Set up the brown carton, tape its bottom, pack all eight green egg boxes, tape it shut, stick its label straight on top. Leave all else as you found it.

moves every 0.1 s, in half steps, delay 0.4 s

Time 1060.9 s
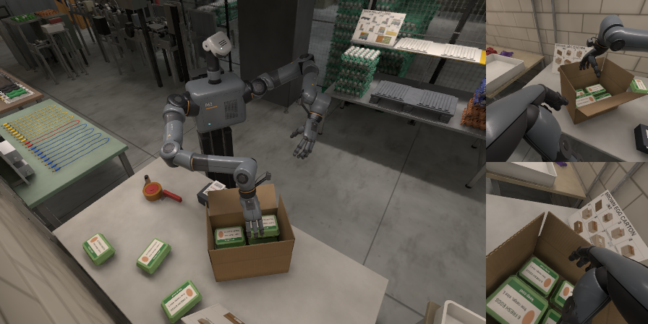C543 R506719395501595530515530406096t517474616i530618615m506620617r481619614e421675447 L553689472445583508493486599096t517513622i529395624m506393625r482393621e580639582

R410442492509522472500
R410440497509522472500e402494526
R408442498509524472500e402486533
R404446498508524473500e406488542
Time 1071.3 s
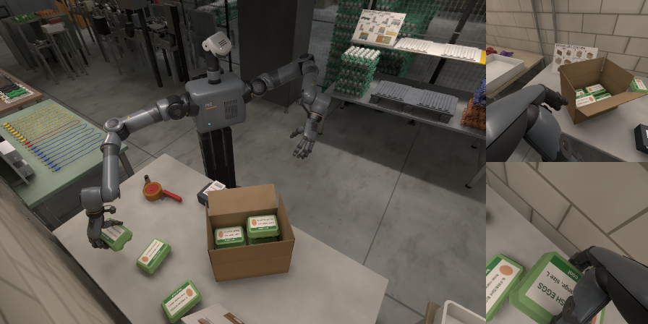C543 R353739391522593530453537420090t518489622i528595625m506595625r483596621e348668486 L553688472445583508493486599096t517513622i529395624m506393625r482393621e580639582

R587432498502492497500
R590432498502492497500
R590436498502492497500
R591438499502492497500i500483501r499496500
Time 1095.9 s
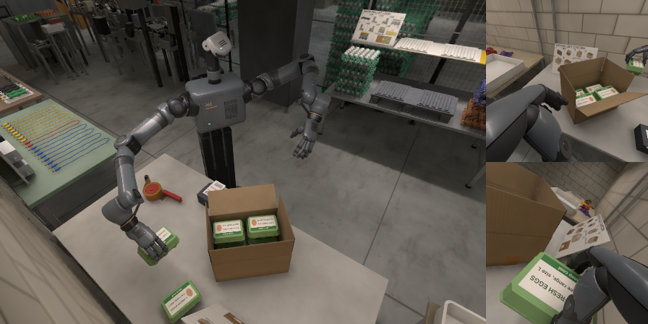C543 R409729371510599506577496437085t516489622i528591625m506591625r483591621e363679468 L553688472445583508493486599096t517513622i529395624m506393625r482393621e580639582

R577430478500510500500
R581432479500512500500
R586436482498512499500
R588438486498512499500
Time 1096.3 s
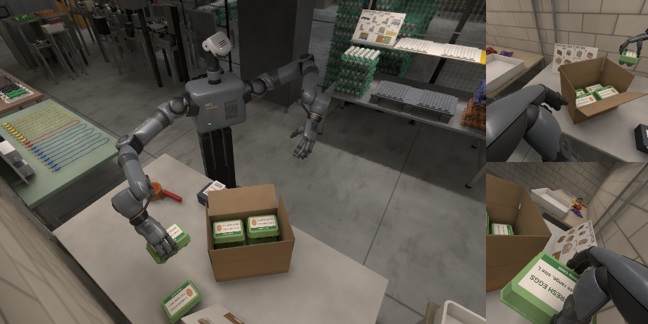C543 R427711364510599504571496430085t517489622i528591625m506591625r483591621e372674459 L553689472445583508493486599096t517513622i529395624m506393625r482393621e580639582

R590444490500512500500
R594448496500514500500
R597456501500514500500
R600462508498514499500
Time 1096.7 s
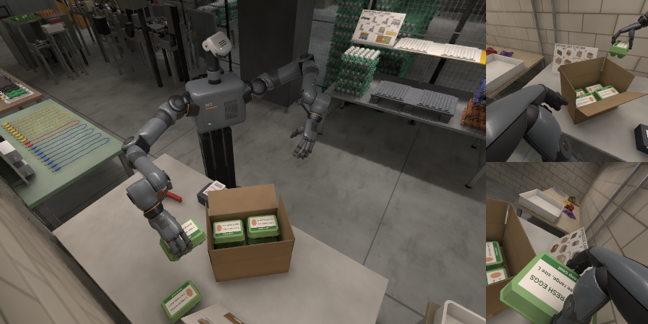C543 R442699360510599504566496425085t517489622i528591625m506591625r483591621e381671454 L553689472445583508493486599096t517513622i529395624m506393625r482393621e580639582

R602474515498516499500
R602484525498518499500e552490487
R599498532500518500500
R595510540500518500500
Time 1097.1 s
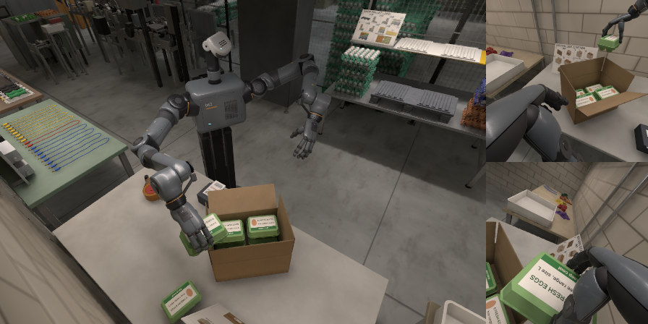C543 R463688359511599503558497418085t517489622i528591625m506591625r483591621e394668448 L553689472445583508493486599096t517513622i529395624m506393625r482393621e580639582

R589524548500518500500
R582536554498518499500
R571546559498518499500
R561556562500520500500
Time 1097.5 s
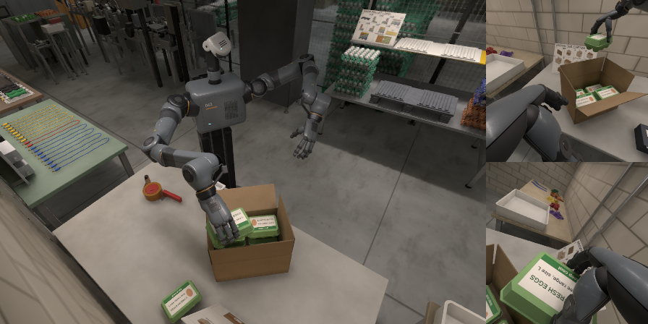C543 R485685364511599501546496411085t517489622i528591625m506591625r483591621e406666446 L553689472445583508493486599096t517513622i529395624m506393625r482393621e580639582

R551564561500520500500
R544568558501522498500e521534509
R529560545501522498500e520526507
R515546526500518500500
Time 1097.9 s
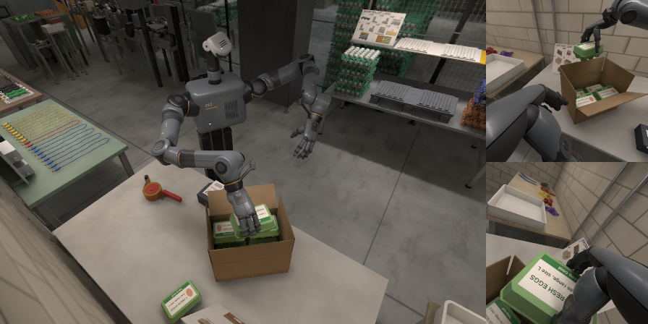C543 R503693375511599499533496406085t517489622i528591625m506591625r483591621e415671446 L553689472445583508493486599096t517513622i529395624m506393625r482393621e580639582

R505524514t501531504i499481499m500489499r499496501
hold
R497494500501500498500i499481499r499497500
Ri499481499r499498500
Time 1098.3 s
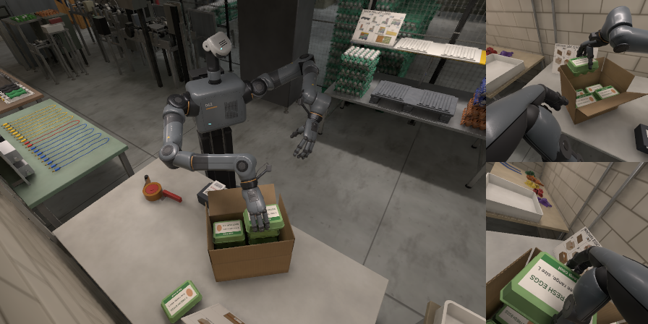C543 R512708387511599497517496402085t517489622i528591625m506591625r483591621e419679448 L553689472445583508493486599096t517513622i529395624m506393625r482393621e580639582

hold
Ri499481499r499497500
hold
hold
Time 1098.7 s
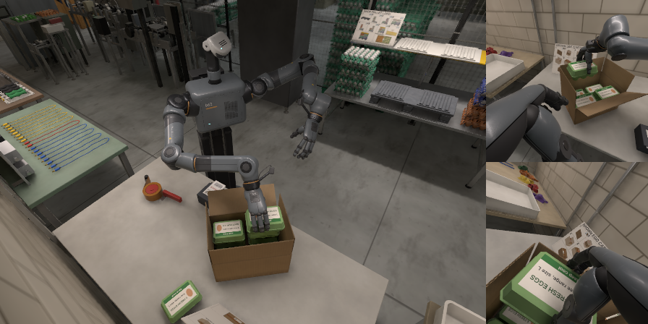C543 R513711388511599497513496401085t517489622i528591625m506591625r484590621e420681448 L553689472445583508493486599096t517513622i529395624m506393625r482393621e580639582

hold
Ri499481499r499497500
Ri499481499r499497500
Ri499481499r499497500
Ri499481499r499497500
Ri499481499r499497500
Rt502530504i499481499r499497500
Ri499481499r499497500
Ri499481499r499497500
Ri499481499r499497500
Ri499481499r499497500
Ri499481499r499497500
Ri499481499r499497500
Ri499481499r499497500
R500498503i499481499r499497500
R504524498i499481499r499497501
R508558493i499481499r499497501
R509576492i499481499r499497500
R510578490i499481499r499498500
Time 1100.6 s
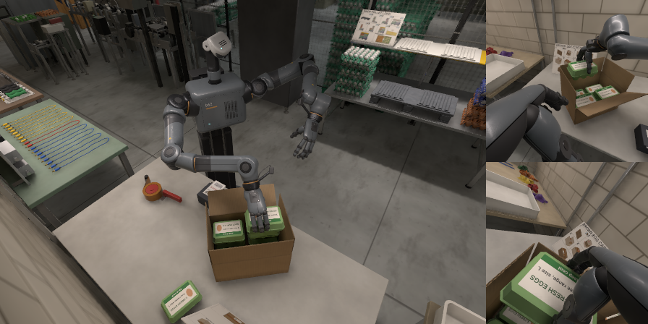C543 R513711388511599497513496401085t517489622i528591625m506591625r483591621e420681448 L553689472445583508493486599096t517513622i529395624m506393625r482393621e580639582

R512580484500500500500i499481499r499498500e522520511
R514584478i499481499r499497500e533518513
R512576484i499481499r499497500e529520515
R505570494i500481499r499497500e519522514
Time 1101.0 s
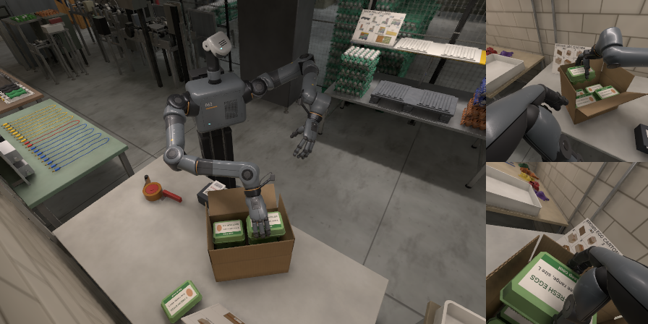C543 R514722387511599497513496401085t517489622i528591625m506591625r484591621e422685450 L553689472445583508493486599096t517513622i529395624m506393625r482393621e580639582

R498566499i500481499r499497500e512522514
R497568498t501529504i500481499r499497500e514522515
R498558496i500481499r499497500
R496546495i500481499r499497500
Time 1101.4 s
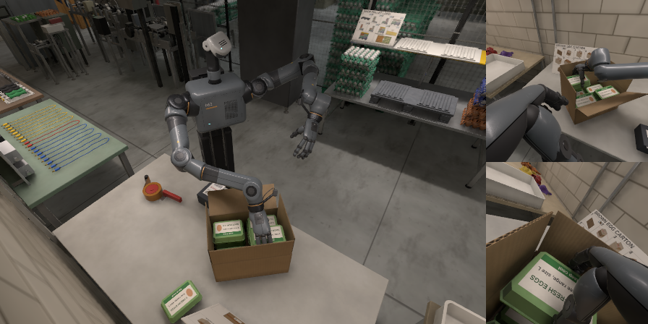C543 R517740383510599498513496401085t517489622i528591625m506591625r484591621e428689453 L553689472445583508493486599096t517513622i529395624m506393625r482393621e580639582

R498530493t501530505i500482500r498497500
R498520493t501524504i500484500m500491499r499498500
Rt500510503i500493501m500496500r499499500
Rt500499500i500500499m500500499r500501500
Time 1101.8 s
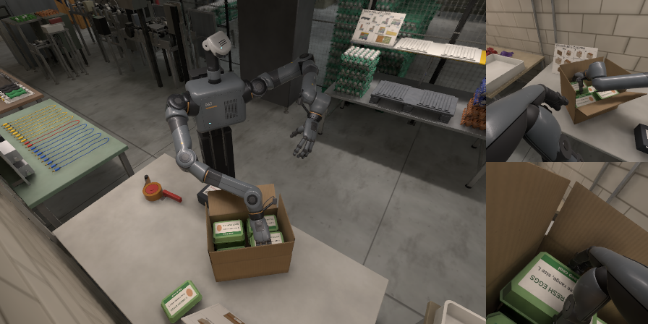C543 R518754384511599496513495401085t517488622i528590625m506590625r484590621e431694456 L553688473445583508493486599096t517513622i529395624m506393625r482393621e580639583

R495510494t500498499i500501500m500501500
R495508494t500497498i500501500m500501499r500501500
R495500494
R495488494t500498499
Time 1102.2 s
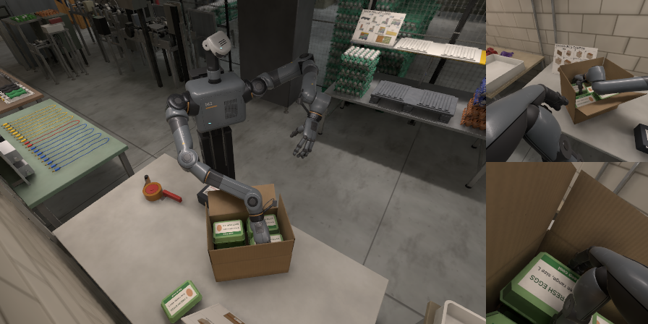C543 R518757384511599495513493401086t517489622i528591625m506591625r483591621e432695457 L553688473445583508493486599096t517513622i529395624m506393625r482393621e580639582

R495464494t499498499
R496436495t499496498i500502500m500505499r500502500
R496412502t500491496i501510500m500517499r499509500
R496398512t500496499i501508500m500519498e473464477
